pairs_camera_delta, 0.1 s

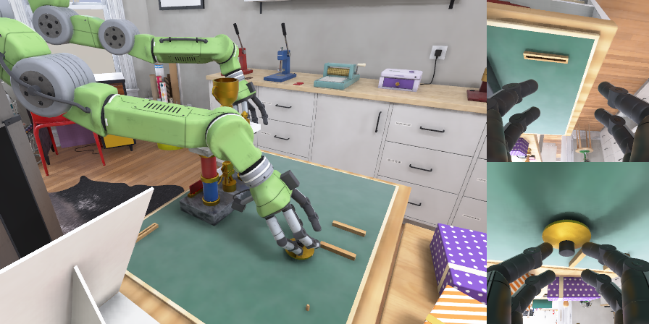R 122 144 552, 60 77 20, 27 -43 86, 32, tips 19 -24 147, 18 24 146, -18 24 146, -18 -24 146. L 38 -116 932, 39 89 22, 46 -40 79, 68, tips 18 42 146, 18 -42 146, -18 -42 147, -18 42 146. Base. Camera 424, -1 -90 -45

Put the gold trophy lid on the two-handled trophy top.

R: position x=-1 y=+0 z=+0 rotation rx=+0.0 ry=+0.0 rz=+0.1 grip=-12 thumb thumb_x=+0 thumb_y=+9 thumb_z=+0 index index_x=+0 index_y=-8 index_z=+0 middle middle_x=+0 middle_y=-8 middle_z=+0 ring ring_x=+0 ring_y=+7 ring_z=+0 | L: position x=+0 y=+0 z=+0 thumb thumb_x=+0 thumb_y=+0 thumb_z=+0 index index_x=+0 index_y=+0 index_z=+0 ring ring_x=+0 ring_y=+0 ring_z=+0 | base forward=+0 left=+0 turn_left=+0.0
